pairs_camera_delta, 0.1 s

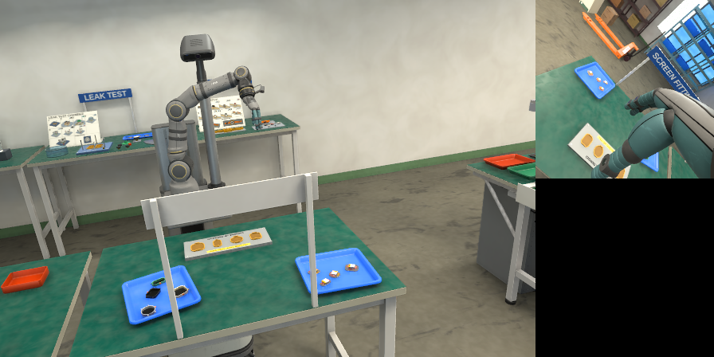R -48 -221 1615, 8 94 34, 26 31 -91, 81, tips 13 -10 103, 18 89 104, 3 90 105. Base. Camera 777, -9 -94 -34

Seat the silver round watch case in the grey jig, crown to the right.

position x=+0 y=+0 z=+0 | base forward=+0 left=-3 turn_left=-0.1
